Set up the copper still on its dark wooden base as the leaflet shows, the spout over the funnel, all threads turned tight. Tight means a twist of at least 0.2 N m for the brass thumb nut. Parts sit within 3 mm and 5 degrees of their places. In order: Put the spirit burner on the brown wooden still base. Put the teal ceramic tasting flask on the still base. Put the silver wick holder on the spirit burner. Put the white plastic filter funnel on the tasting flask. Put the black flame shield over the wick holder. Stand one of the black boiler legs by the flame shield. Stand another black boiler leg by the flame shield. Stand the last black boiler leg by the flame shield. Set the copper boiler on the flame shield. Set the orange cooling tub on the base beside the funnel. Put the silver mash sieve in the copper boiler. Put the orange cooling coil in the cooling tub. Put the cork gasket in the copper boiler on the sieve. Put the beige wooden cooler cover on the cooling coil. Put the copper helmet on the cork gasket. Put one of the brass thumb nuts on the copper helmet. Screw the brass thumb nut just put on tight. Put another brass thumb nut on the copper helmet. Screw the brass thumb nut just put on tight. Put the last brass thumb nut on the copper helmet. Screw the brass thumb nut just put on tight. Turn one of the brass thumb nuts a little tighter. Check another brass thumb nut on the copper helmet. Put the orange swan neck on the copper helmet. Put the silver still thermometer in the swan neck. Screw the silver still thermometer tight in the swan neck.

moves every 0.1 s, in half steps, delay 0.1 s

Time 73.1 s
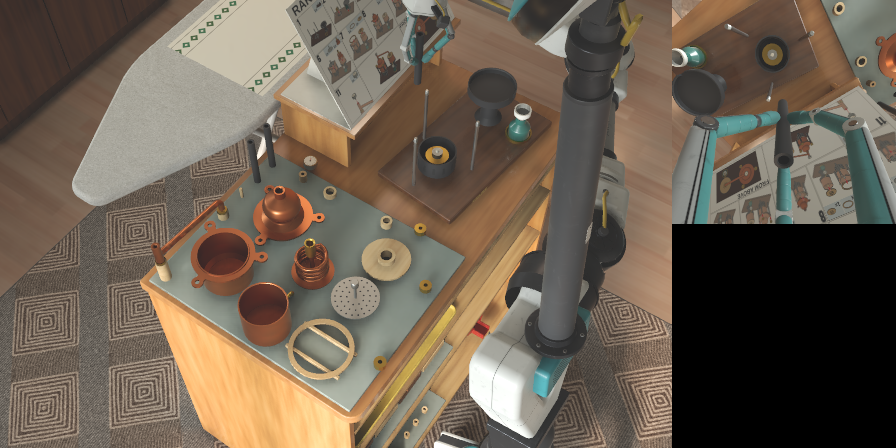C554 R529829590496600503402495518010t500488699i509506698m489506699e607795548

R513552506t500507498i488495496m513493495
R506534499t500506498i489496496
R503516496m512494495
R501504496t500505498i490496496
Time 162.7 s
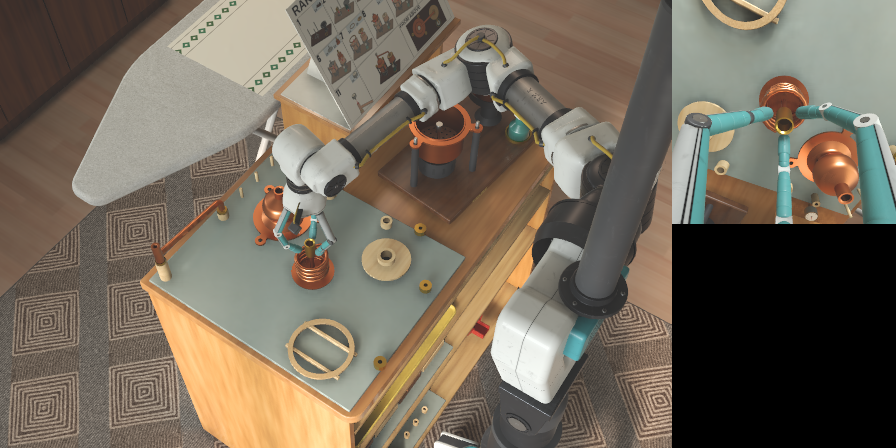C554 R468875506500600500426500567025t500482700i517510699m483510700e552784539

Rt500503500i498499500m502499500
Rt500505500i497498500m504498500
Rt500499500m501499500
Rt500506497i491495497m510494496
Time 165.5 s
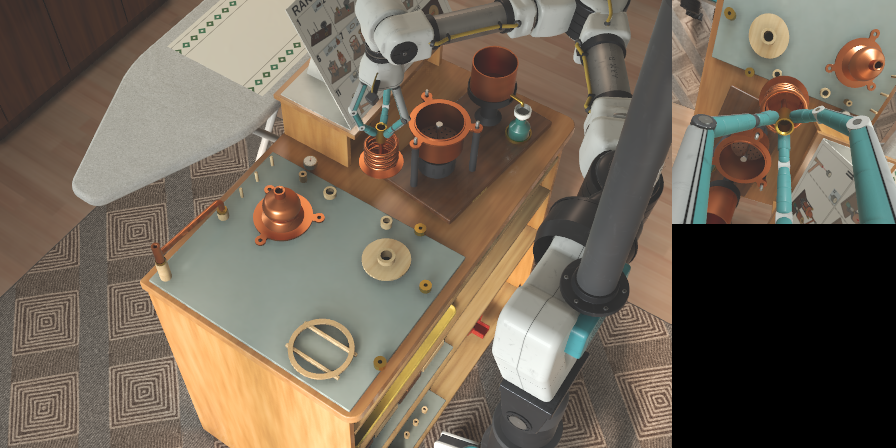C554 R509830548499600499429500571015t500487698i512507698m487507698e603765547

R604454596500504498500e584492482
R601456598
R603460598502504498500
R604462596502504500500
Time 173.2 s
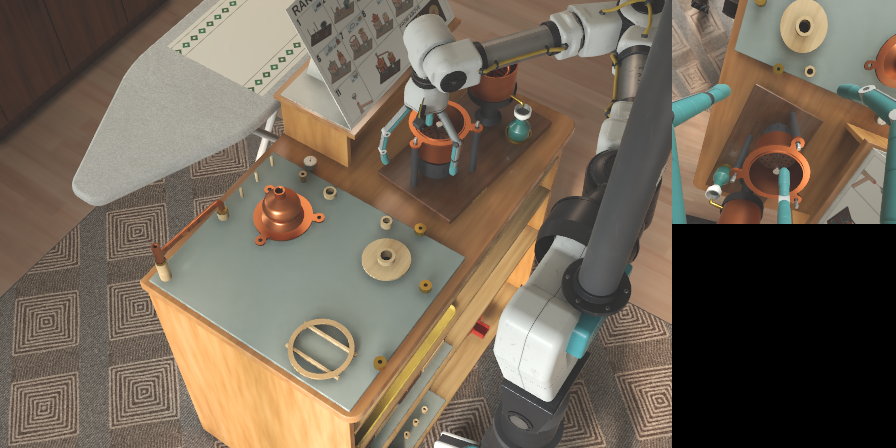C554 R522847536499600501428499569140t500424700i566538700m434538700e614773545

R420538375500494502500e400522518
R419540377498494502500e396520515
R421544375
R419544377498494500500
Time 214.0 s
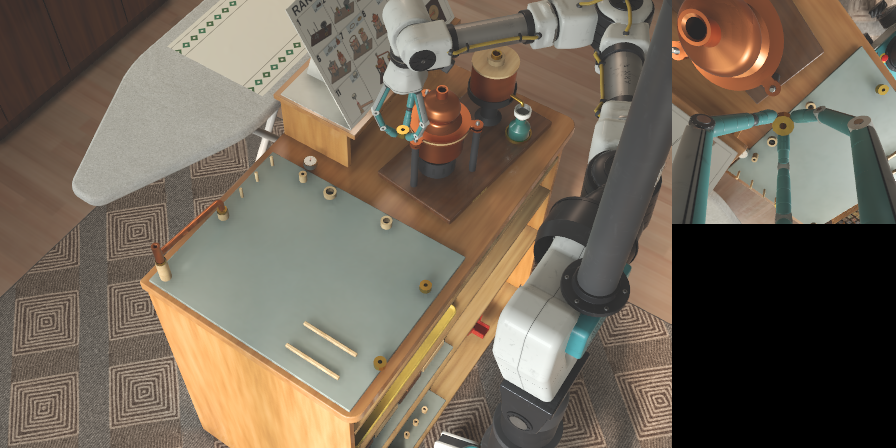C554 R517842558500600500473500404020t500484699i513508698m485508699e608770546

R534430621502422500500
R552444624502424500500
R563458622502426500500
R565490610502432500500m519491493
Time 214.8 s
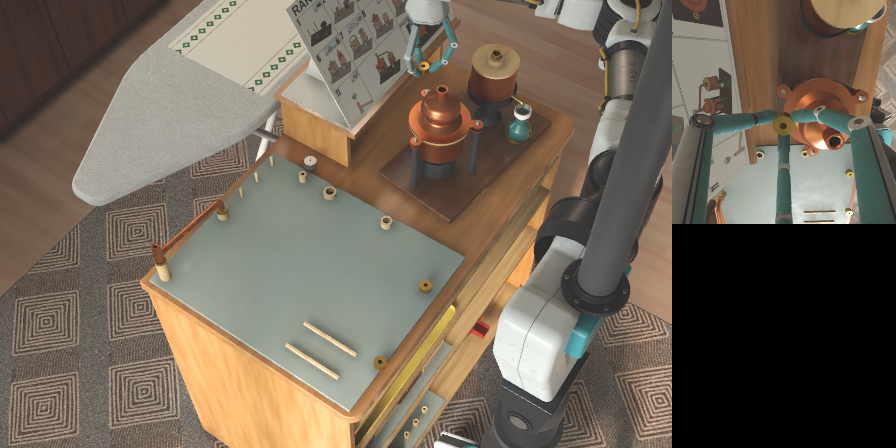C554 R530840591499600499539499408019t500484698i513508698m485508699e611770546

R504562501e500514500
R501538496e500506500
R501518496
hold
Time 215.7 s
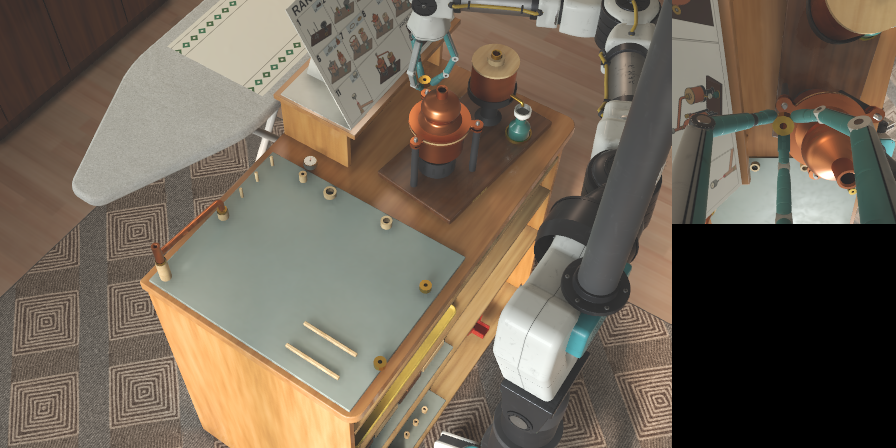C554 R531849592499600500540500408019t500484698i513508698m485508699e612772545

R513522506501500504500
R508520503
R504516499
R502512498t500510497i484493494m520490492
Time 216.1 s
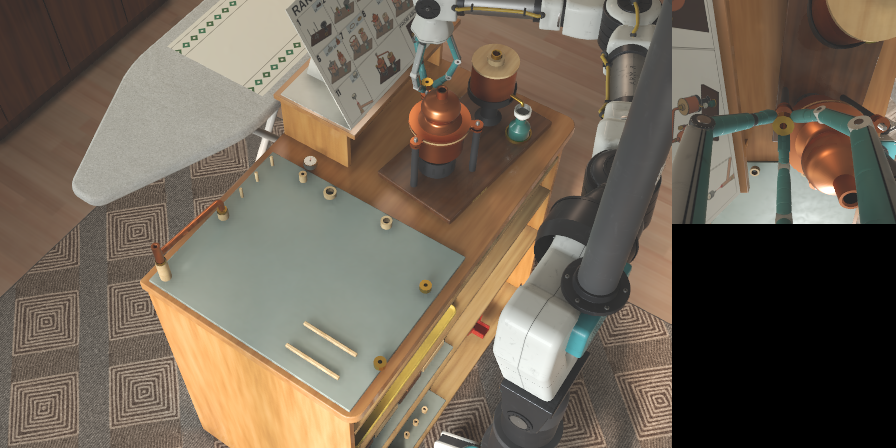C554 R532853593498600500540501408019t500484698i513508698m485508699e613773545

R500510498500500500500
hold
R501502496
Rm519491492
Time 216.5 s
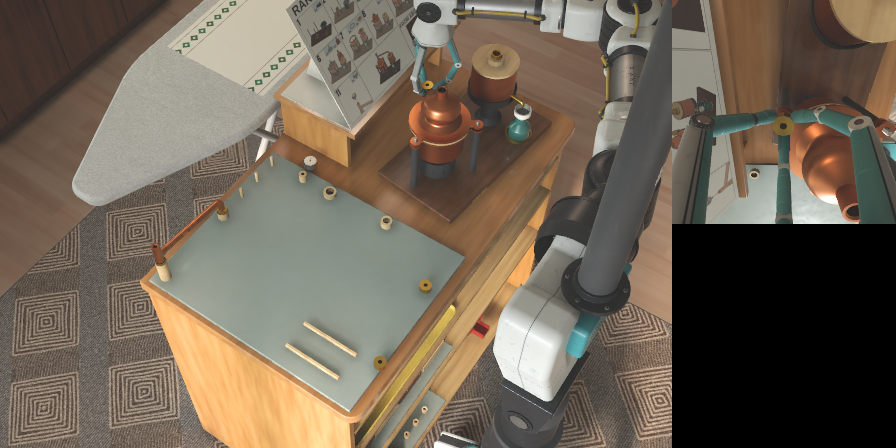C554 R532855593498600500540501408020t500484698i513509698m485509699e613773545

hold
hold
R498496502487510494500
R495496503474522486500t499509498i485493495m518491493
R493498507464530482500
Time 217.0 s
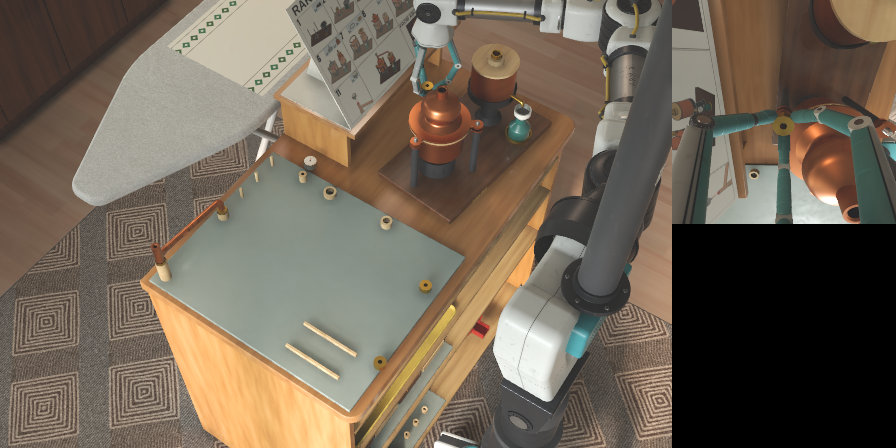C554 R532855593499600497538498407020t500484698i513509698m485509699e609774546

R493498507461534479500
R495498507459536479500
R497500506461542477500t499506498i483492493m516488493
R498498502474570471500
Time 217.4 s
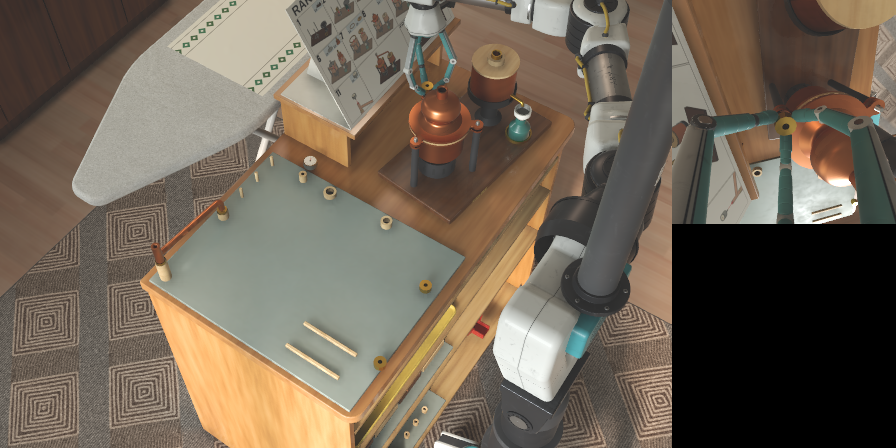C554 R532855594507597476519475405020t500486698i514509699m486511699e592775548

R498496498492602462500e429500500
R499496496506626454500
R499496496513638447500i482494493m517487492
R499496496515644446500m516488493
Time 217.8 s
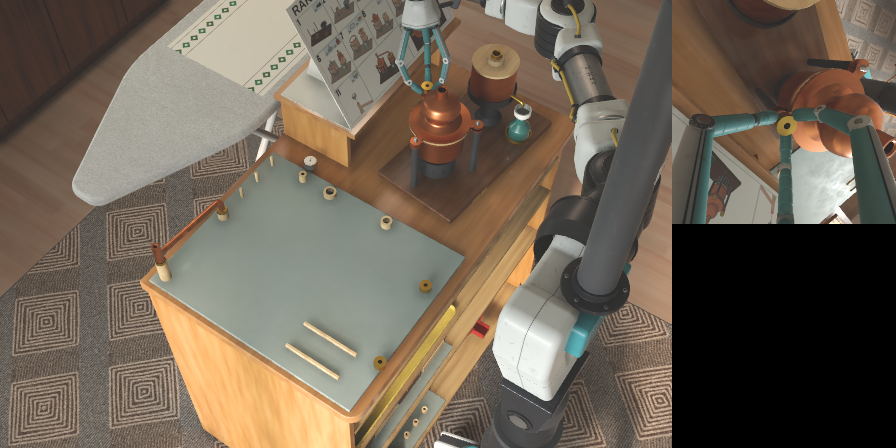C554 R532855593510593466464471411020t500485698i515508699m487511699e585775548

R499496496515646446500e482494501
R499496496515646446500i480496493m514488495
R501494496515646446500
R501496496515646446500i479498493m512488495
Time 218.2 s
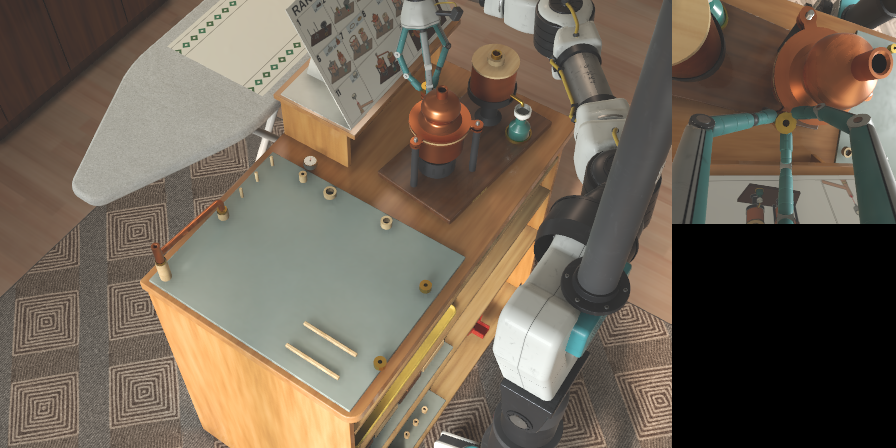C554 R532855593510593466407497464020t500484699i516506700m488510697e585773548

R500496498515646446500e482492499
R501496496515646446500
R501496496515648446500t500507498i482500494m509490497
R501496496515648446500t500506498i486501495m507492498
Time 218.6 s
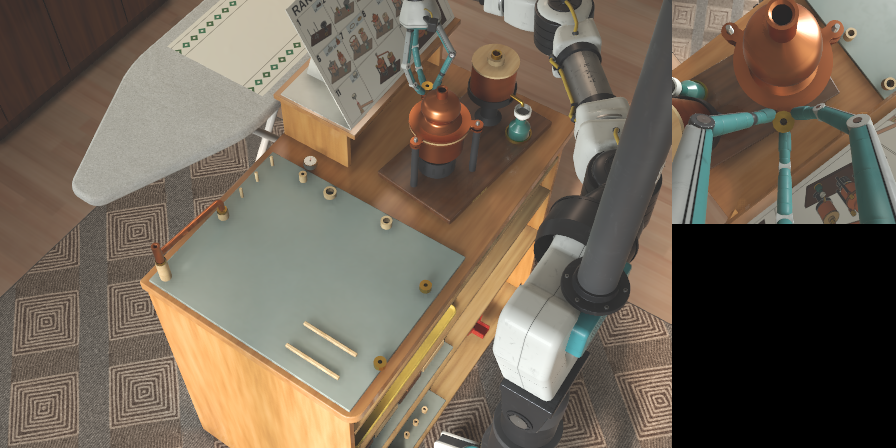C554 R532855593510594466412524540020t500482699i515506699m488508697e584772548

R503496496515648446500t500507498i487501496e482492501
R503498496515646446500m509494498
R503498496515646446500i490500498m511494497
R503498496515646446500t500509497m512493496
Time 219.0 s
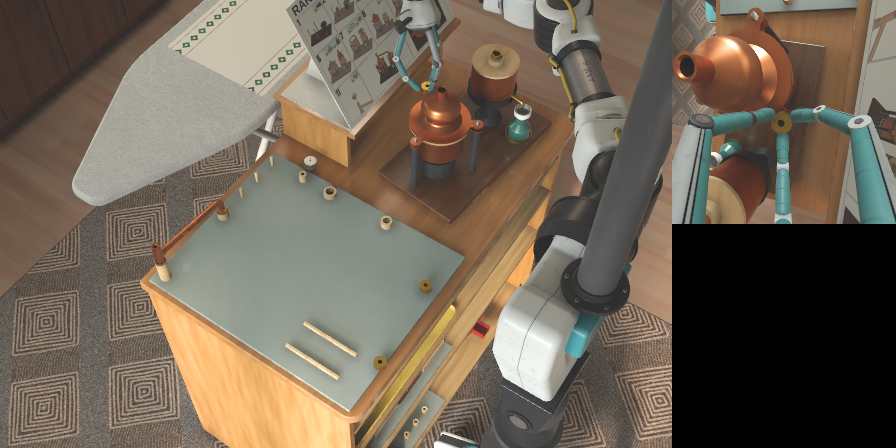C554 R531855593510594466476535590021t500481700i512508698m485507698e584770548

R503498496515648446500t500510496i489498497m514492495
R503498496515648446500t500510497i488498497m514491495e480494501
R503498496515646446500t500508498i491498498m511493496
R503498494515646446500t500502500i497499500m504497499
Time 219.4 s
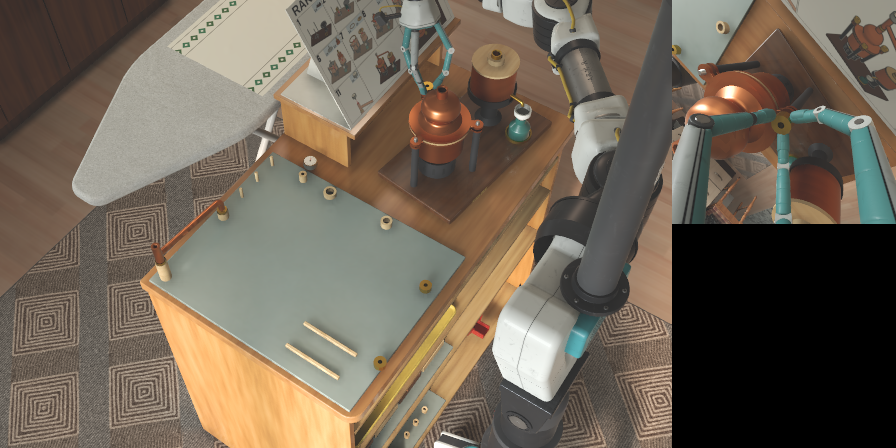C554 R532855594510593466556523580020t500483699i512508697m484508699e583769548

R503498494515640448500t500498500i501500500m500500499
R501498492511604461500t500497500i502501500m499500499
Rt500497500i501502500
R499496494t500497500i501503500m498500499
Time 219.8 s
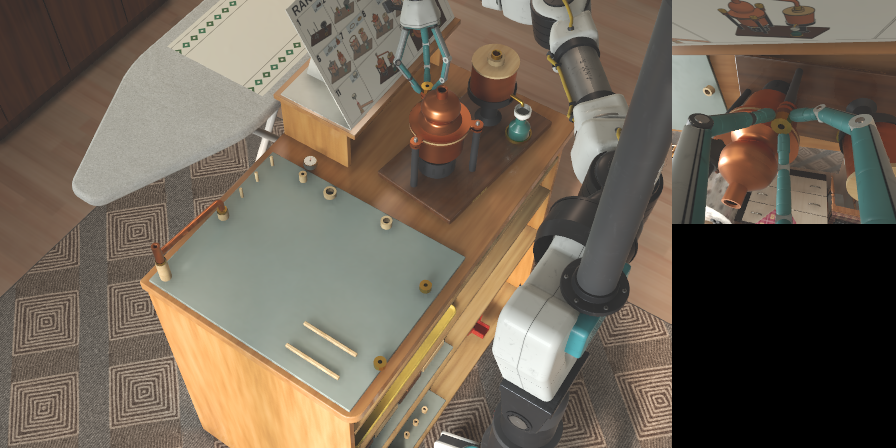C554 R532855594510593466597499526025t500480699i515507697m483510699e583768548

Rt500496500i502503500m497501499
Ri502503500m496501500
Ri501501500m498501500
R501496496499494504500i502501501m499501501
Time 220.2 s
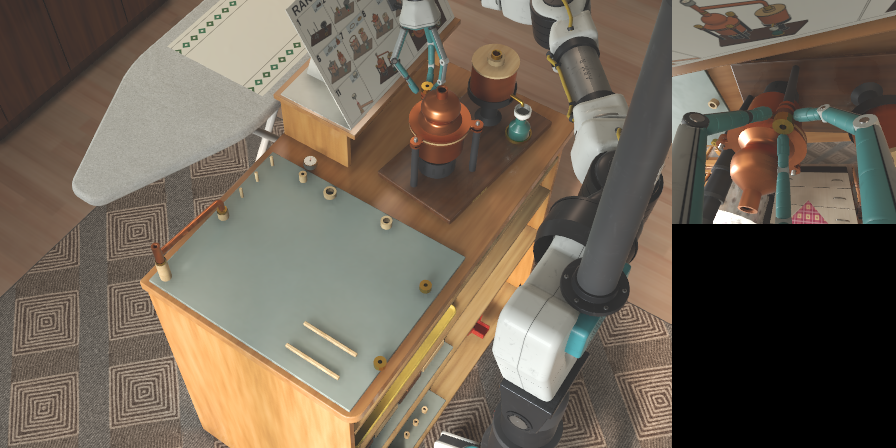C554 R532855593510593466598496519032t500476699i517511698m479510699e583768548

R503496494495456517500i503501502e490504500
R503496494490412533500m500501501
R503496494488376545500
R501496494485360552500i501500500e492512499
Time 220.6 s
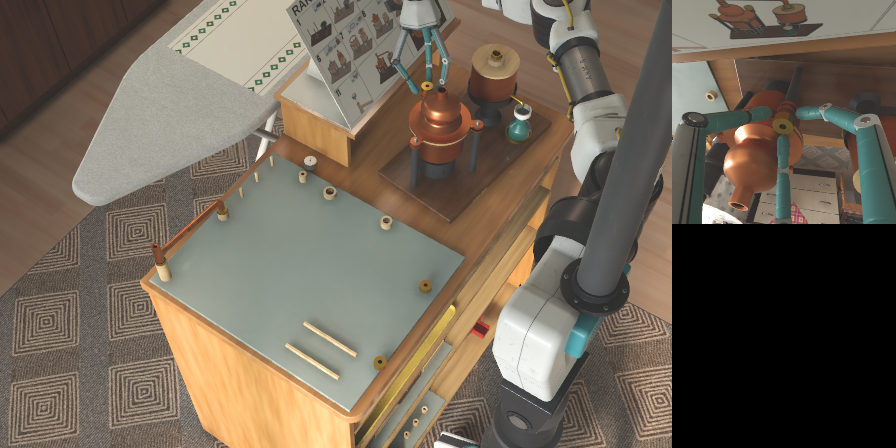C554 R532855593510593465589507544035t500476699i520512699m479512699e583768548

R501498494485354554500
R501498496485350554500
R501498496485350556500
R501498494485350556500e492516501
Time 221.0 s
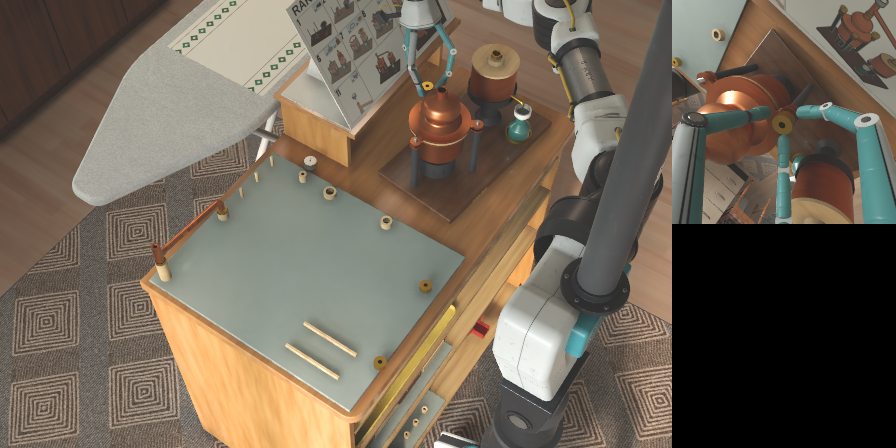C554 R532855593510593466527531591036t500476699i521512699m479512700e584770548

R503498494485350556500
R501496494485350556500
R501496494485350554500e488510500
R501496494485350554500
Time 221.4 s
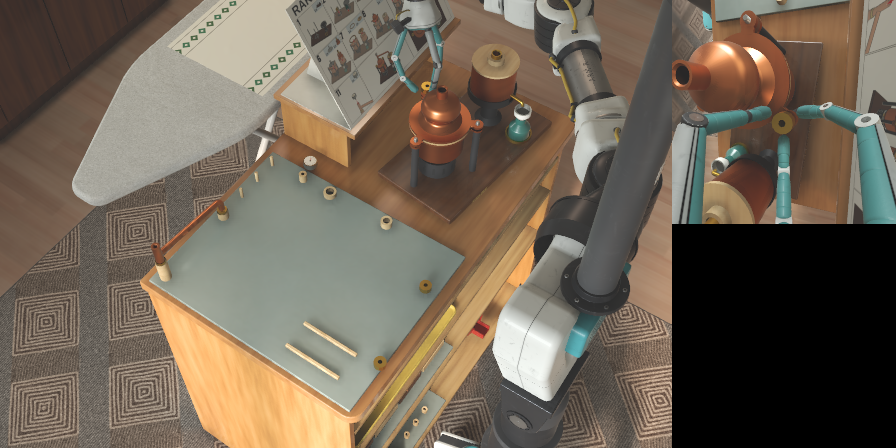C554 R532855593510593465445534576036t500476699i521512699m479512700e585772548

R501496496485350554500
R501496496485348556500
R501498496485348556500e494512497
R501498496485350556500
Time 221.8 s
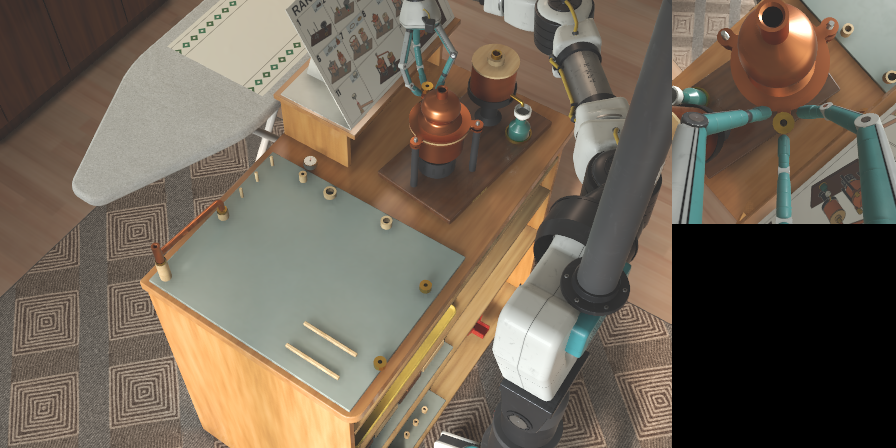C554 R532855593510593466401513508036t500476699i521512699m479512700e585773548

R501496494485350556500
R501496494485350554500e494508497
R501496494485350554500
R501496496485350556500t500502500i498499500m503499500
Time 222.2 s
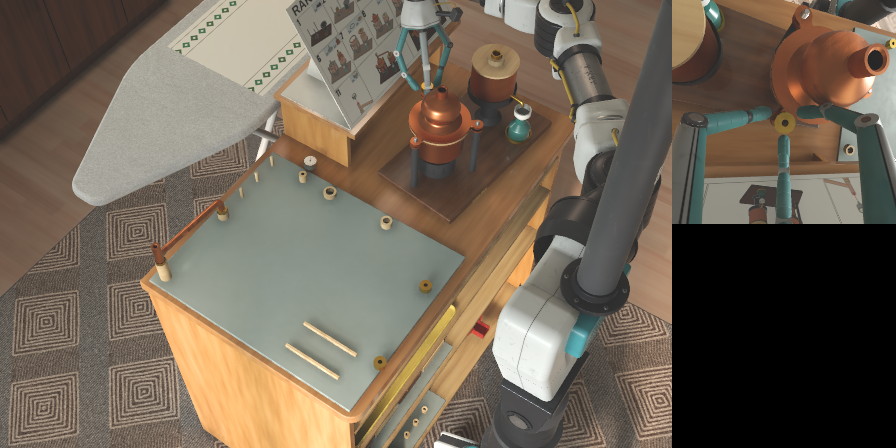C554 R532855593510593466427483434036t500476699i521512699m479512700e585774548

R501496496485350556500t500508500i493496500m508496500
R501498496485358554500t500501500i498499500m502499499e492508497
R501498496491398539500t500505499i493496498m508495498
R501496494497450518500t500509497i489494496m511494496
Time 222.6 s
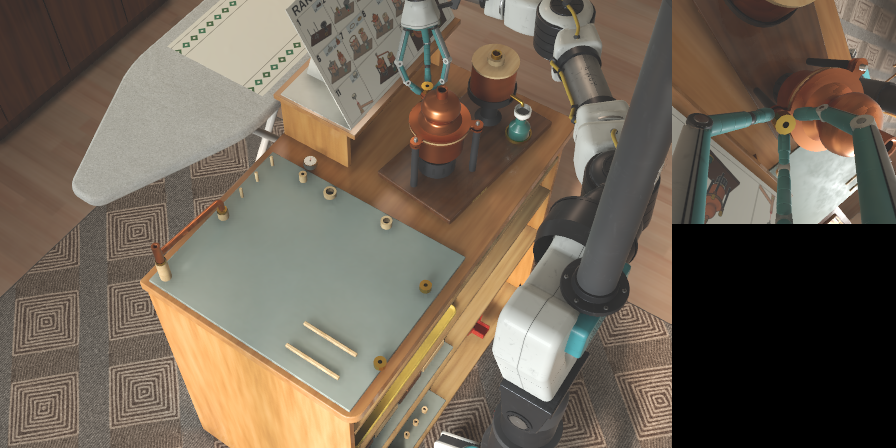C554 R532855593510593465502465406027t500480699i517510699m483510699e585775548

R501496496503520492500t500514496i484491494m516491494
R501496496509578471500t500510497i488492496m513493496
R501496496511618457500
R501496496514638450500i488492496m512492496e488496500
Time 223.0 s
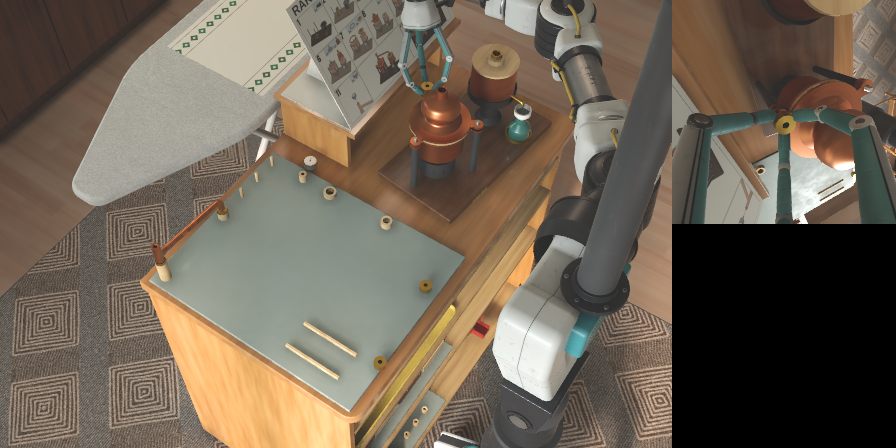C554 R532855593510593466492466406021t500483698i515508699m487509699e586775548

R503496496515648446500i486493495m510492496
R503494496515652444500
R503494494515652444500i484495495m508491497e486492502
R503496494514652443500
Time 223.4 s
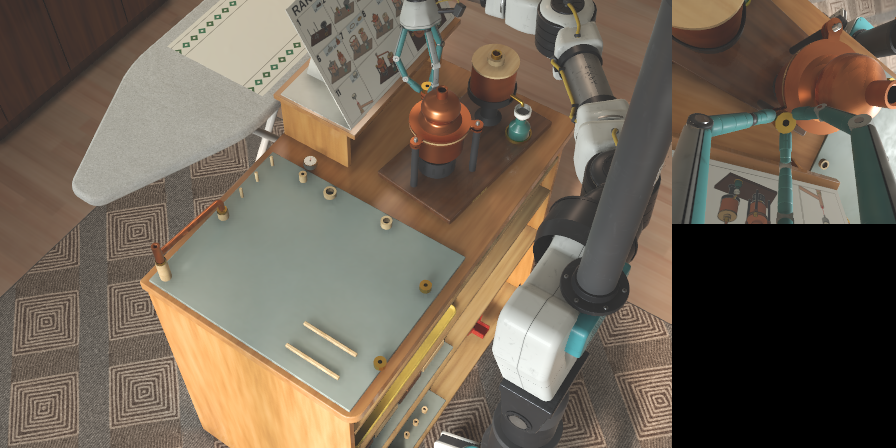C554 R532855593509594466421486440021t500483698i516507699m488509698e586774548

R503496494514652443500i484495494m509490496
R503496494514652443500t500510497i484494494m510489496
R503498494514652441500e482496497
R503498494516654442500
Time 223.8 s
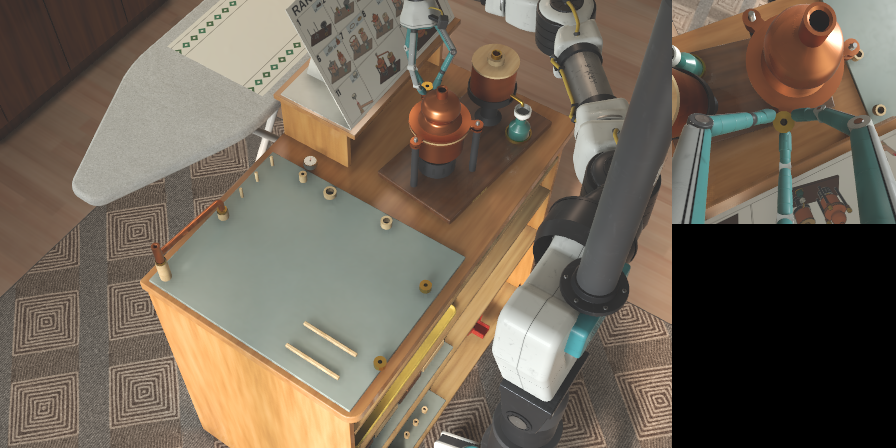C554 R532855593509594466403516517020t500483698i514508699m487509697e585773548

R501498494516654442500m510488497
R501498492515652444500e486490500
R503498492514652443500t500512496i486495495
R503498492514652443500i488495496
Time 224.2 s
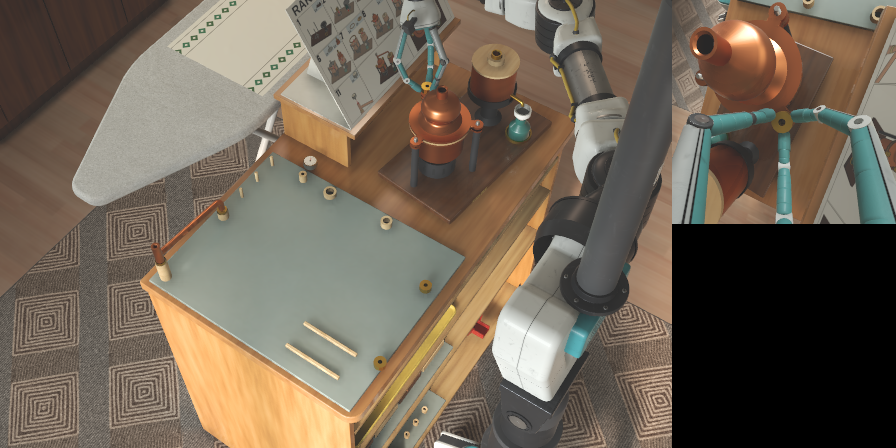C554 R532855593509594466454534582020t500482699i512508697m486508699e585771548

R503500494514652443500
R503500494515652444500i490493497m513488494e486496500
R503500492515652444500
R501500492515654444500t500508498i493495499m510491496
